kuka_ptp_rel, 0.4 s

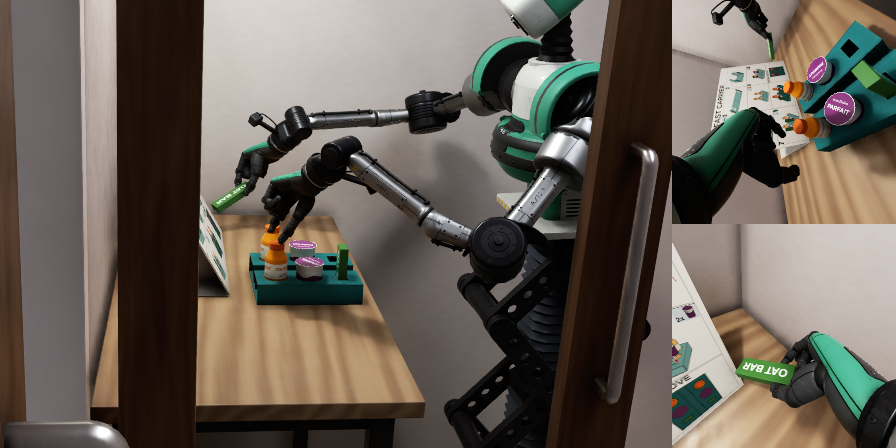R joints 46 56 -47 84 27 -68 98, 605 -435 102, 32 14 -94, 43 -90 2, 17, tips 17 24 124, 15 69 125, 6 45 63, -10 43 56, -22 41 51. L joints 39 24 -33 101 45 -70 -46, 557 63 151, 46 11 -88, -24 97 0, 32, tips 15 -15 124, 15 -79 125, 7 -44 75, -10 -40 66, -21 -39 60. Torso joints 298. Base. Camera 702 1785 699, -14 -95 -29, -99 13 6

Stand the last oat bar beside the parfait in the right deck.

R: PTP_REL {A1 3.45, A2 4.49, A3 -2.17, A4 11.91, A5 9.90, A6 -3.78, A7 -27.71}
R: GRIP(1.9)
R: SET_thumb({thumb_x -0.2, thumb_y 3.4, thumb_z -2.0})
R: SET_index({index_x -0.3, index_y -3.5, index_z -1.2})
L: PTP_REL {A1 -0.01, A2 0.01, A3 0.00, A4 0.06, A5 -0.02, A6 -0.02, A7 0.03}
L: GRIP(31.6)
